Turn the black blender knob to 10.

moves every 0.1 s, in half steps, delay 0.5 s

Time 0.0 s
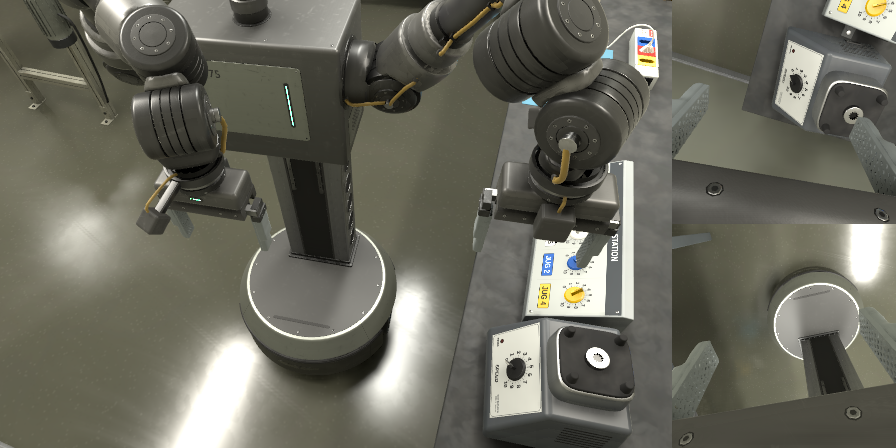C553 R451639348500600500403500523110e410559406 L550628331500600500597500477110e561558394

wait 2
R500496500
R500492500e500492500 Le506496498
R498490501e500488500
R498488501e499486498 Le511492498
R500484500e500484500 L498502501e512492497
R500480500e500480500 Le514490495
R500476500e500478500 Le515488497
R500474500e500474500 Le517486496
R500472500e500472500 Le517486493
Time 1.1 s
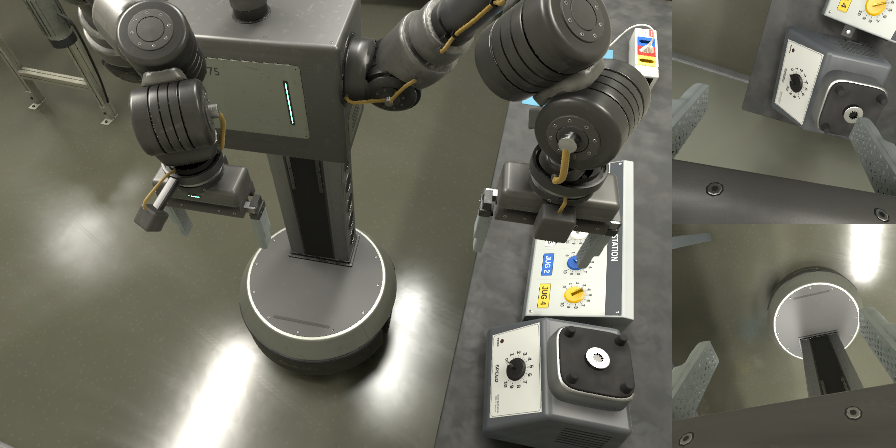C553 R451637348500600500403500523110e410557406 L550628330500600500597500477110e562558394

R498470501e500470500 Le517486493
R500466500e500466500 Le517484493
R500464500e500464500 Le519482492
R499464503e499462498 Le518482490
R499462503e499460498 Le518480490
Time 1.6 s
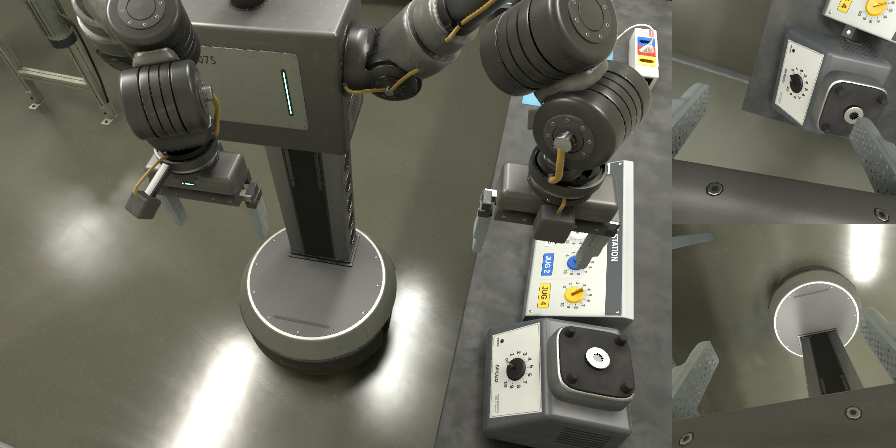C553 R451630348500600500403500523110e410550406 L550628330500600500597500477110e566554393

R500458500e500458500 Le518478490
R499458498e500458500 Le517480489
R500456500e501458502 Le517480489
R500456500e501458502 Le514480488
R498454501e501458502 Le514480488
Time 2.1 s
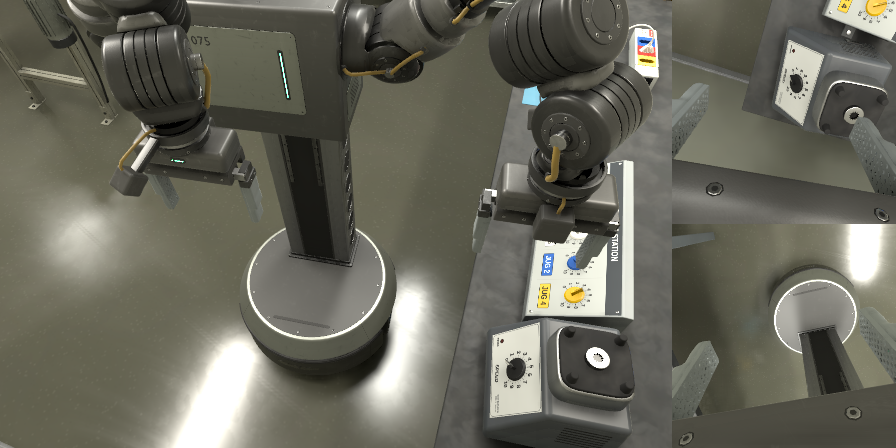C553 R451620348500600500403500523110e410540406 L550628330500600500597500477110e571549390

R498454501e499458503 Le512480489
R500454500e501458502 Le511480488
R500456500e500458500 Le511480488
R500458500e500458500 Le510478486
R500458500e500458500 Le508478487
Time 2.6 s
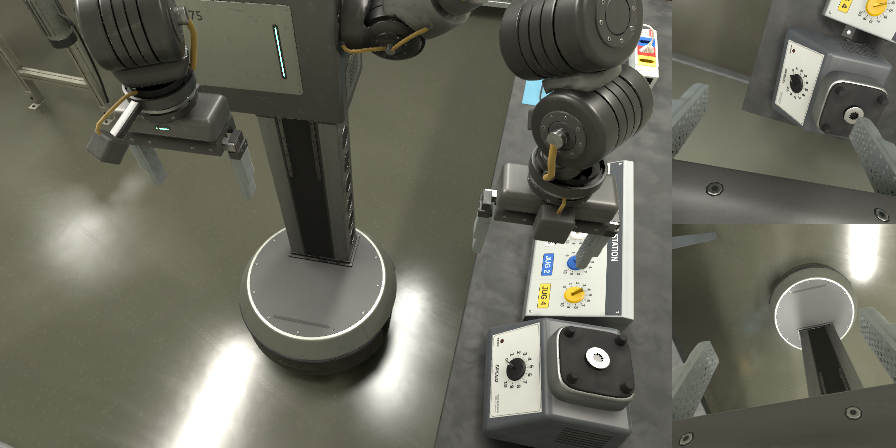C553 R451608348500600500403500523110e410528406 L550628330500600500597500477110e575543387

R498458501e500458500 Le508480487
R498460501e499460498 Le508480487
R500460500e499460498 Le507480486
R500460500e500458500 Le507478486
R500462500e500458500 Le505480487
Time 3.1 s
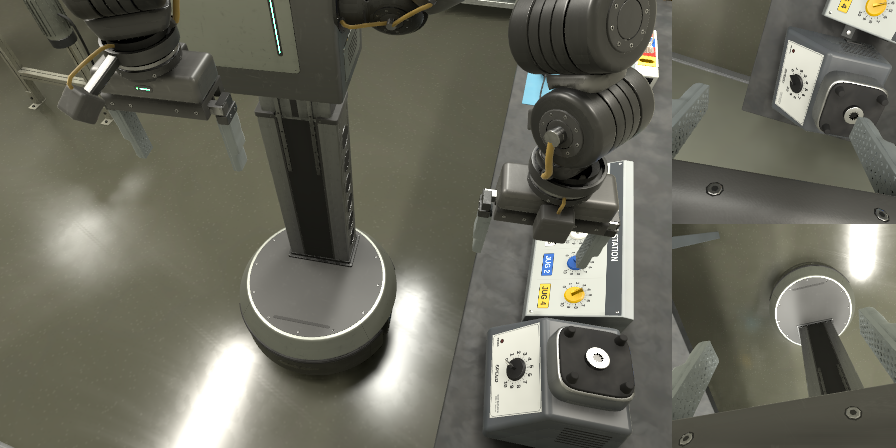C553 R451597348500600500403500523110e410519407 L550628330500600500597500477110e577538384

R498462501e499460498 Le505480487
R498464501e499462498 Le505480487
R500466500e499462498 Le503480486
R500468500e501464497 Le503482486
R498472501e499470498 Le502486489
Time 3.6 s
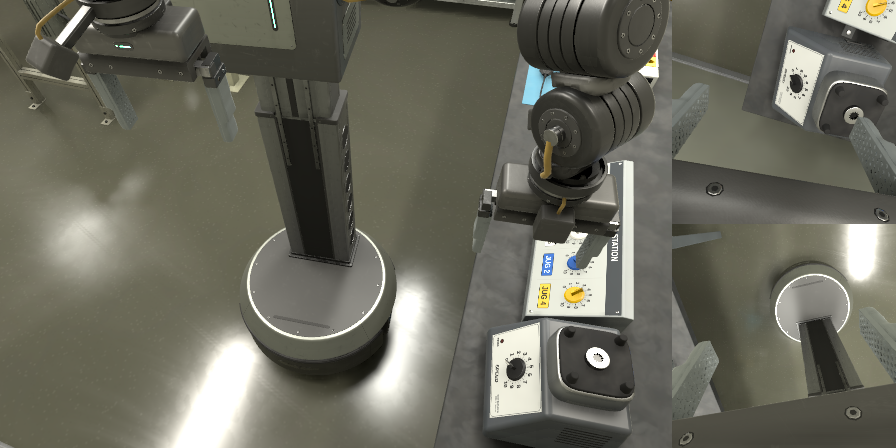C553 R451584348500600500403500523110e410505407 L550628330500600500597500477110e579531379

R498476501e500474500 L500498500e502488492
R500476500e500478500 Le503488493
R500478500e500480500 Le501490494
R500482500e500484500 L498498501e501492494
R498486501e500486500 Le501494497
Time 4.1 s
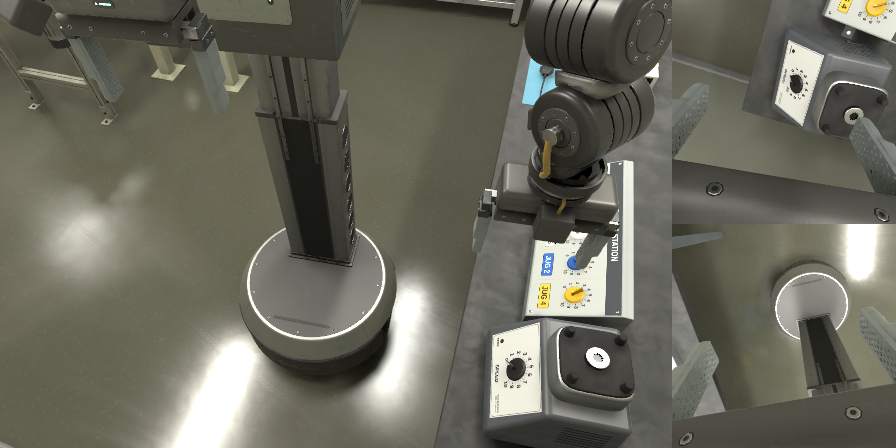C553 R451575348500600500403500523110e410495406 L550628330500600500597500477110e580527375

R498490501e500490500
R500494500 L500498500
R500496500
hold
hold
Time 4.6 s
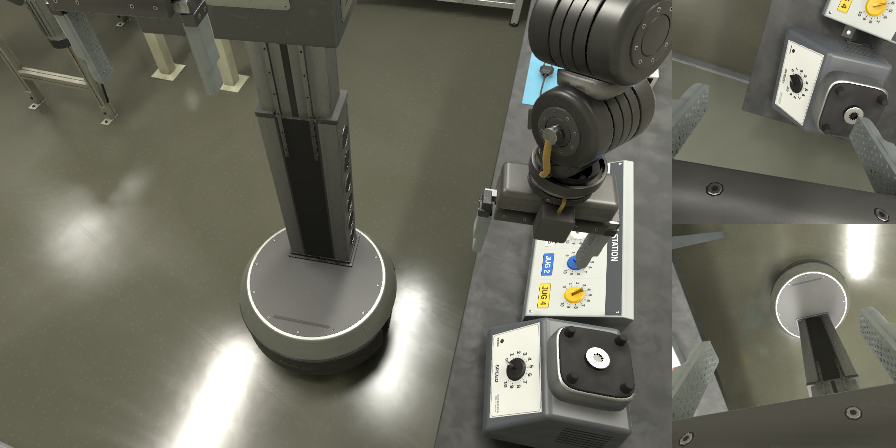C553 R451570348500600500403500523110e410490406 L550628330500600500597500477110e580524373

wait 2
L498500501498500501500
L496504498498498504500
L495508496497496509500
L491512494495496513500
L488514493491494516500e530522519
L486516490489492520500e532526522
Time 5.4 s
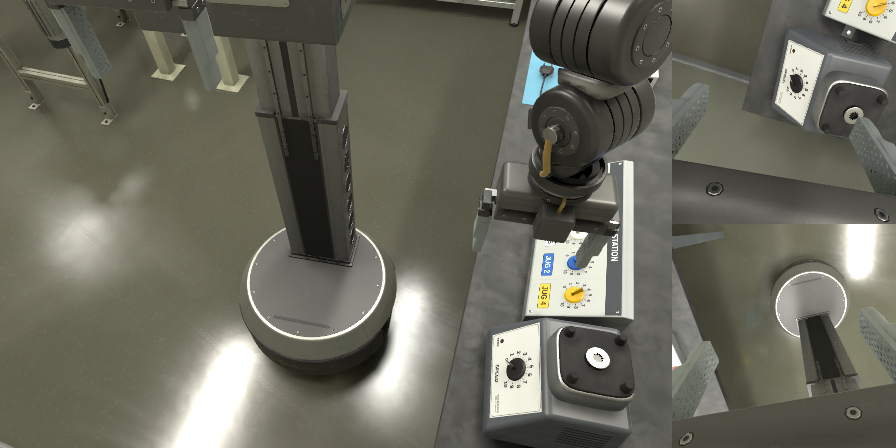C553 R451570348500600500403500523110e410490406 L550628330500600500597500477110e581524373

L481518486488490525500e542538530
L477518484486488529500e545548534
L476516482483484531500e546554539
L474514479482482534500e549564544
L471512476480480538500e550576548
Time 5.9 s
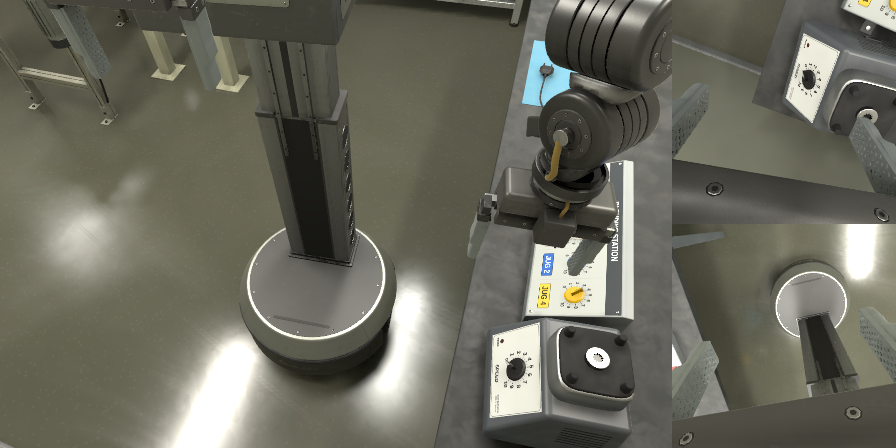C553 R451570348500600500403500523110e410490406 L548631329489599494598510481110e587530377

L470508474478478539500e544582550
L471502471478474542500e540588555
L473496468477470545500e535600558
L475492466475468546500e527608561
L479488466477466547500e518616562
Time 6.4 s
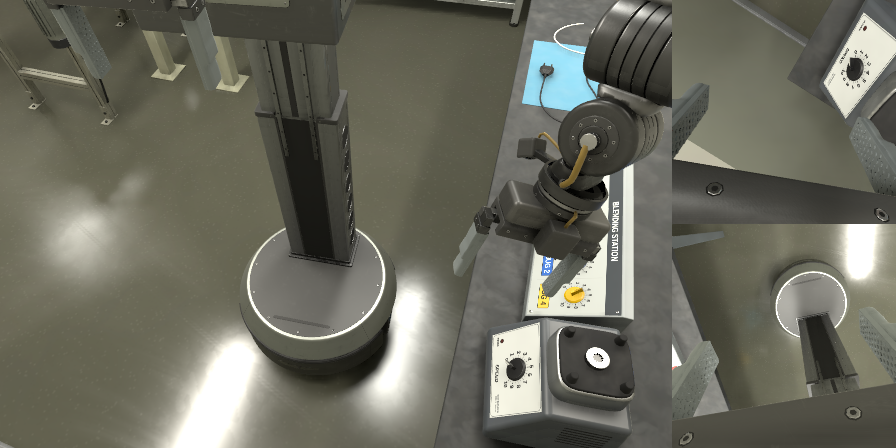C553 R451570348500600500403500523110e410490406 L542635324463590476593536491110e599546388

L486484466478462549500e508620562
L494480466477458552500e497624563
L504482471479456551500e484624562
L512484475482454551500e471628561
L518486480483454553500e459626557
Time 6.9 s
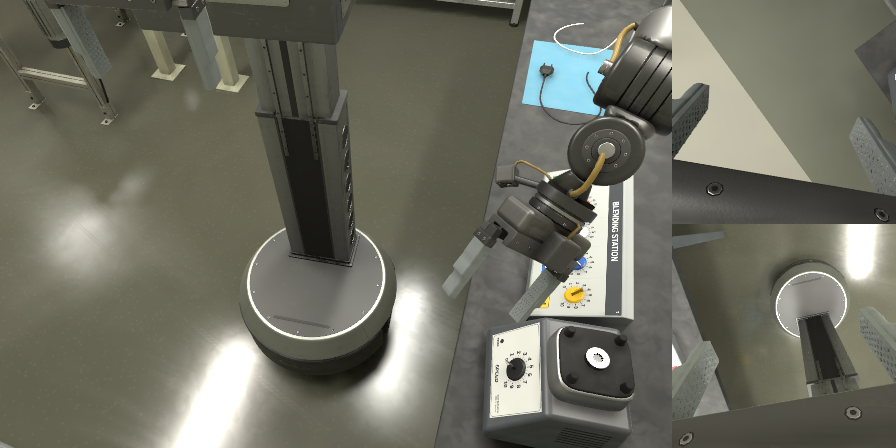C553 R451570348500600500403500523110e410490406 L535635315443562446572569502110e607572403

L524490486486454553500e448622555
L526498492488452554500e437618550
L529508500493454553500e427612545
L529516507496454554500e417606542
L525524512498454554500e409598538
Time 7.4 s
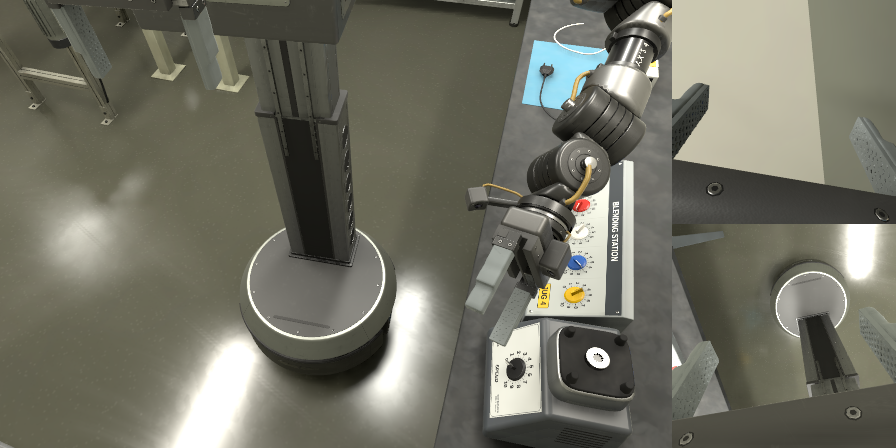C553 R451570348500600500403500523110e410490406 L536631307451522416529595508110e602605419

L521532517500458553500e405588531
L515542521502460552500e402578526
L508548526505462550500e399570523
L500548529505466547500e400558520
L491550530506468544500e401550514
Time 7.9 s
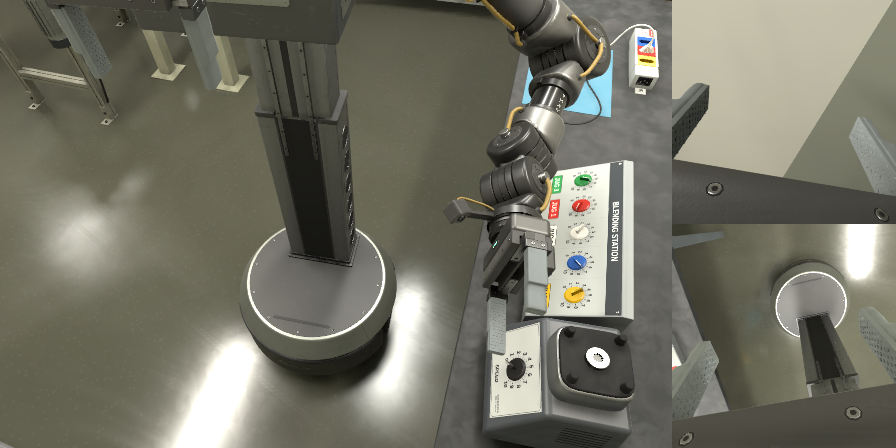C553 R451570348500600500403500523110e410490406 L543632306488498401476597501110e582634430

L484550530508470543500e406540511
L479550529508474540500e411534508
L476546529509476538500e418526507
L473542528508480533500e426520505
L471536525508484529500e433514505
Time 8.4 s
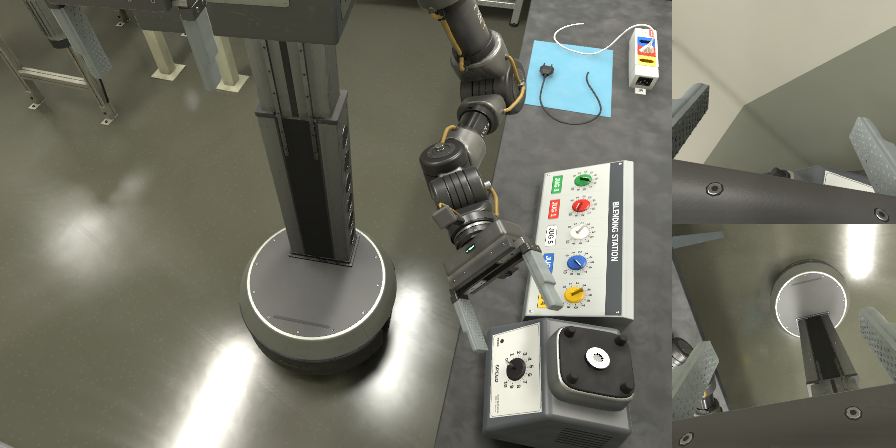C553 R451570348500600500403500523110e410490406 L546644313523504403436576488110e555652436

L473530521507486524500e442510503
L475526517505488521500e452506501
L480520514504492517500e464506500
L485512510502494511500e474504501
L492506506502496506500
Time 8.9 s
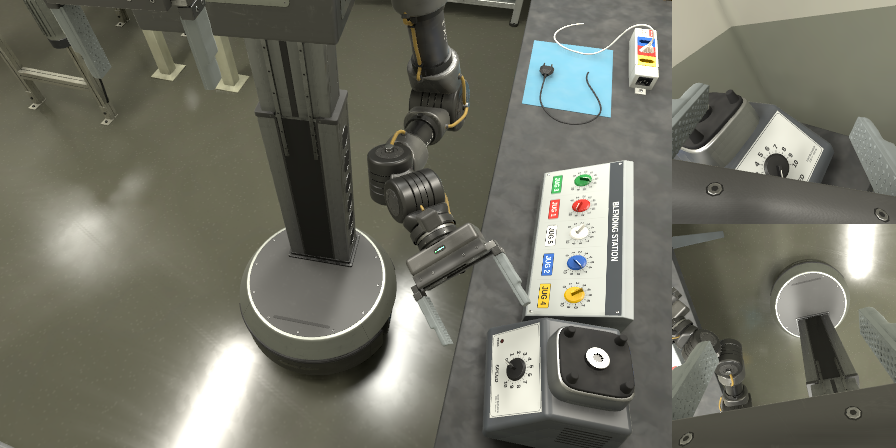C553 R451570348500600500403500523110e410490406 L540656320538521410418552477110e537657438

L497504502
hold
hold
hold
L508506494504496499479
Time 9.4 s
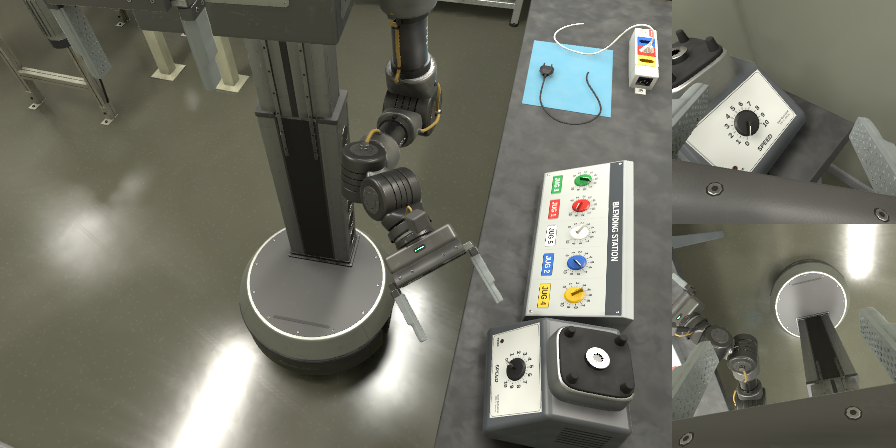C553 R451570348500600500403500523110e410490406 L534663325542532415412537470110e525659438

L517516489509490499460
L525526483515484497460
L530532480519478496460
L533534477521474498467
L533534480522472500460e432494425
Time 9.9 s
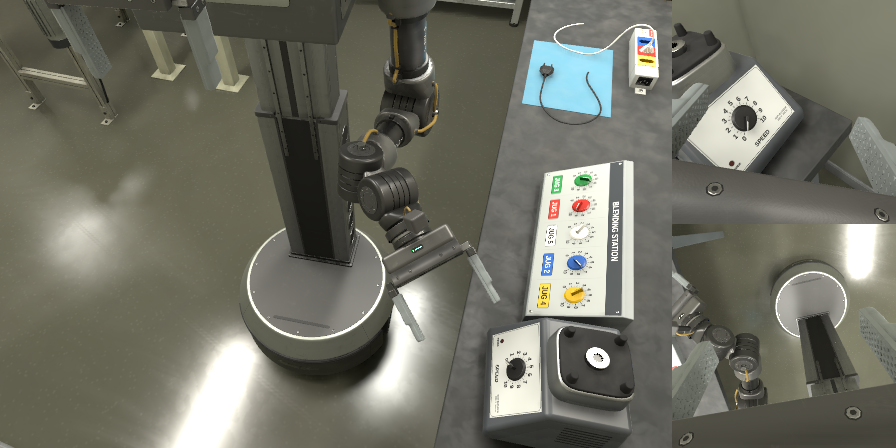C553 R451570348500600500403500523110e410490406 L534664324543534416412537470109e524660437

L532532483523470501500e421488423
L528528488523470501500e421480423
L525526490521470503500e429474420
L523524491518470502500e449472421
L521522495518470502500
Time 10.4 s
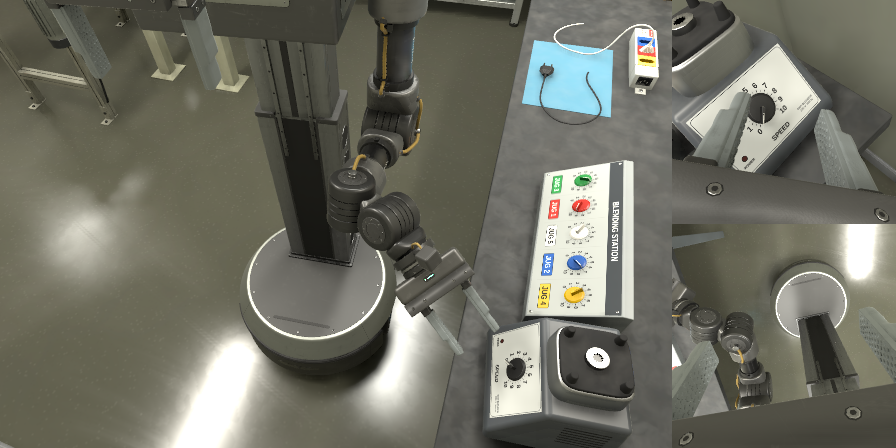C553 R451570348500600500403500523110e410490406 L543672319560545434421545459037e511660422

L519518496517470503500e466464419
L515514497515472504500e465462427
L510510500512478504500e470464438
L506506501508484502500e476472458
L503504501506490501500
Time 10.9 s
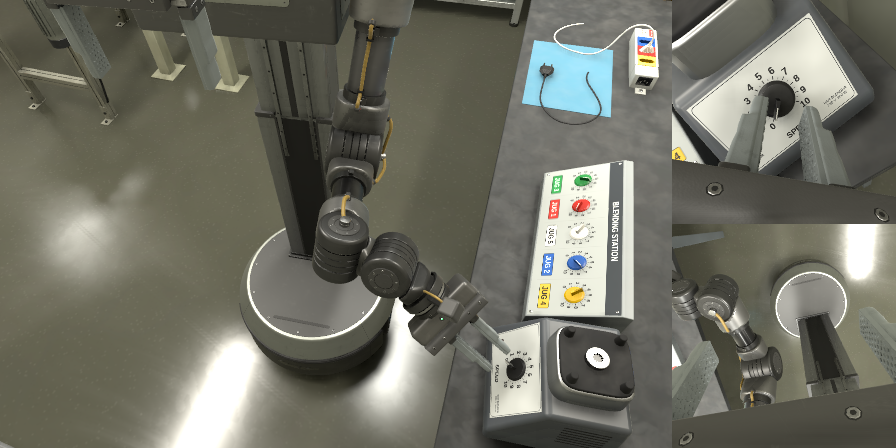C553 R451570348500600500403500523110e410490406 L550679316573557463433552448026e496653401

hold
L501500502500498500500
L501500502
hold
L502500499500500500493
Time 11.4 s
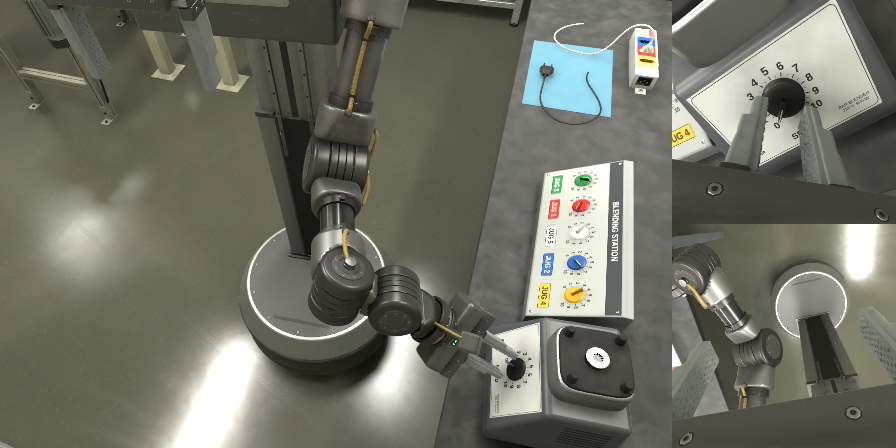C553 R451570348500600500403500523110e410490406 L552682316577561482442556441026e489646388

L506504498e494498499
L512508499498500501500e494498499
L512510499e496498501
L509508499e496496498
hold
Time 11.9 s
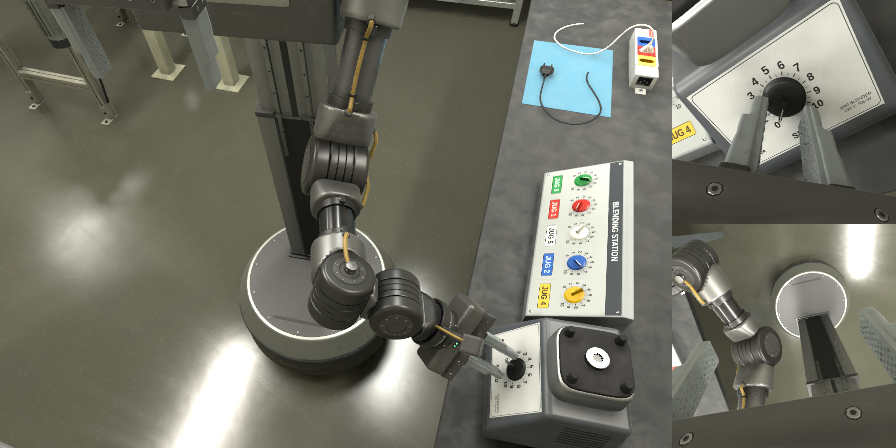C553 R451570348500600500403500523110e410490406 L553682316577561483442556441022e489645386

L502500499499500498500
hold
L500500500500500500481
hold
hold
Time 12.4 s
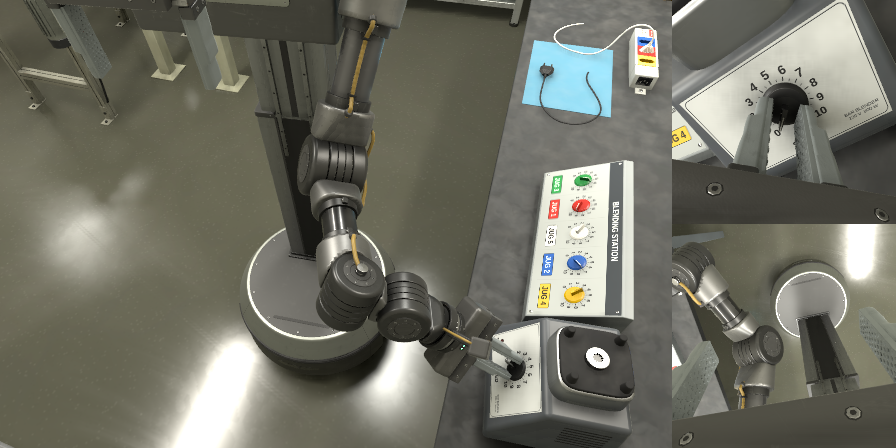C553 R451570348500600500403500523110e410490406 L555684316577562483442556440019e488644385

hold
hold
hold
L502498499508506497500
L502498499521516495500e497500499
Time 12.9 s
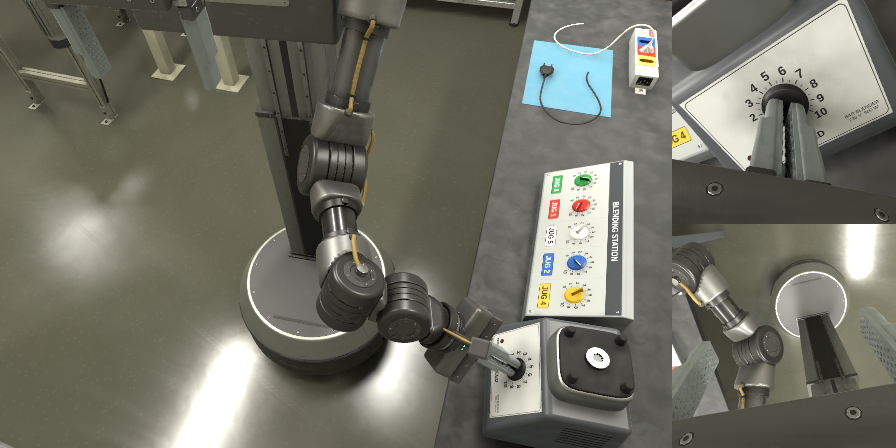C553 R451570348500600500403500523110e410490406 L555684316577561483442556440004e488644386

L502498499535528491500
L502498499550540488500e500500500
L503498498563552486500e498498501
L503498498574560484500e498498501
L503498498578562483500e500500500
L502498496580564482500e502500499
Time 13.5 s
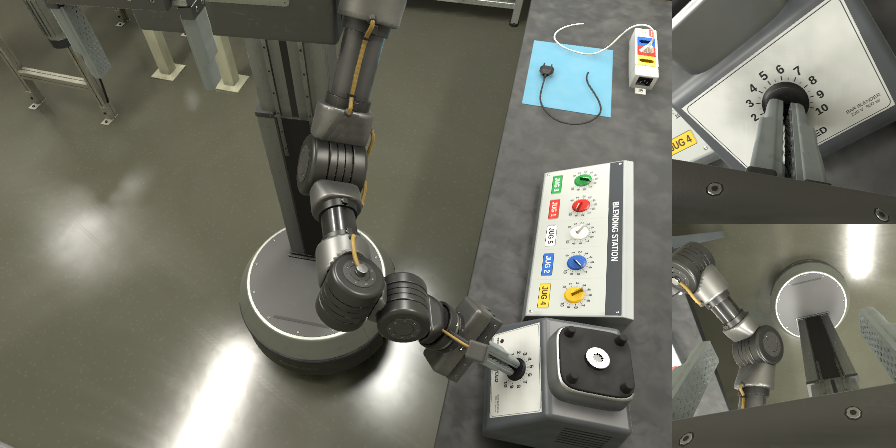C553 R451570348500600500403500523110e410490406 L555684316577561484439563452004e488644385

L502498496580564482500e502500499
L502500496580564482500e498498497
L501500494578562483500e498498497
L499500496578562483500e501498497
L499502496580564482500e498498497
